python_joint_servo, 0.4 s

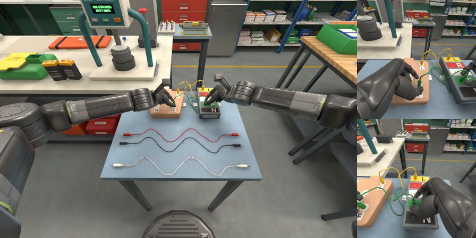R joints 83 42 -101 89 -133 34 -80, 606 -137 68, 14 55 -83, 96 -27 -1, 11, tips 15 28 124, 15 65 125, 7 44 71, -10 40 62, -22 39 56. L joints 75 32 -93 92 31 -44 113, 590 27 72, 18 -59 -78, -97 -26 -2, 11, tips 15 -28 124, 15 -65 125, 7 -42 70, -10 -40 64, -22 -40 56. Torso joints 349. Base. Head 0 49. Camera 76 -1 557, 65 0 -76, 0 -100 0
right.servo_j([1.444, 0.741, -1.768, 1.562, -2.323, 0.598, -1.394])
right.gripper.move(0.011)
right.move_thumb(0.015, 0.028, 0.124)
right.move_index(0.015, 0.065, 0.125)
right.move_middle(0.007, 0.044, 0.071)
right.move_ring(-0.010, 0.040, 0.062)
right.move_little(-0.022, 0.039, 0.056)
left.servo_j([1.311, 0.558, -1.616, 1.606, 0.550, -0.762, 1.968])
left.gripper.move(0.011)
left.move_thumb(0.015, -0.028, 0.124)
left.move_index(0.015, -0.065, 0.125)
left.move_middle(0.007, -0.042, 0.070)
left.move_ring(-0.010, -0.040, 0.064)
left.move_little(-0.022, -0.040, 0.056)
torso.move(0.349)
base.move(0.000, 0.000, 0.000)
head.move(0.000, 0.857)

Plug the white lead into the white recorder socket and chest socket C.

right.servo_j([1.599, 0.815, -1.803, 1.696, -2.201, 0.761, -1.509])
right.move_middle(0.006, 0.044, 0.074)
right.move_ring(-0.010, 0.041, 0.066)
right.move_little(-0.021, 0.039, 0.059)
left.servo_j([1.476, 0.641, -1.664, 1.754, 0.715, -0.908, 1.860])
left.move_thumb(0.015, -0.028, 0.125)
left.move_middle(0.006, -0.043, 0.074)
left.move_ring(-0.010, -0.040, 0.066)
left.move_little(-0.022, -0.039, 0.059)
head.move(-0.002, 0.855)
